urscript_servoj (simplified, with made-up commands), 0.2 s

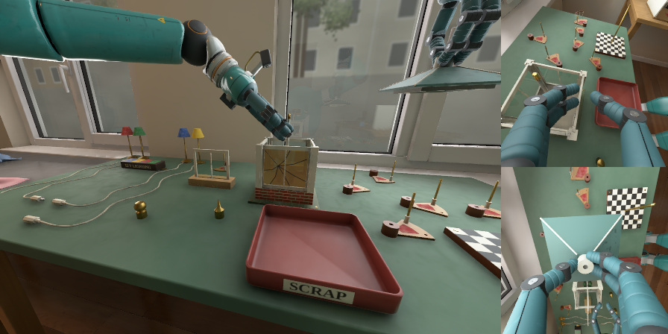R joints 124 70 -71 75 103 -107 -137, 578 -284 287, 0 1 -100, -99 12 0, 12, tips 0 -16 144, 12 11 145, -12 15 147. L joints 100 55 -63 88 -59 60 -132, 549 -10 161, -9 -73 -67, -99 1 12, 15, tips 0 17 146, 12 -15 146, -12 -15 146. Torso joints 382. Base. Head 7 17. Camera 188 11 196, 95 11 -30, 12 -99 0
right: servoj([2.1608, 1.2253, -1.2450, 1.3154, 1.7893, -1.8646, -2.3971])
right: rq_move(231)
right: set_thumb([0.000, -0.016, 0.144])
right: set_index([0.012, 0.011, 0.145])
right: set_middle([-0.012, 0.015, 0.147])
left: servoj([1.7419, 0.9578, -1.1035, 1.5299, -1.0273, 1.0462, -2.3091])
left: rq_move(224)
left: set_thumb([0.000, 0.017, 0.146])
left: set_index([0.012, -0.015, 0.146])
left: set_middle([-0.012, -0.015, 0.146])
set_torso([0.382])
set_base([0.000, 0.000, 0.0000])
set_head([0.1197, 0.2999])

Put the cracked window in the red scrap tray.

right: rq_move(254)
right: set_thumb([0.000, 0.002, 0.136])
right: set_index([0.012, 0.000, 0.141])
right: set_middle([-0.012, -0.004, 0.139])
left: servoj([1.7017, 0.9331, -1.0649, 1.5176, -1.0362, 1.0378, -2.4838])
left: set_thumb([0.000, 0.017, 0.145])
left: set_index([0.012, -0.016, 0.146])
left: set_middle([-0.012, -0.016, 0.146])
set_base([0.000, 0.000, -0.0001])
set_head([0.1223, 0.3006])
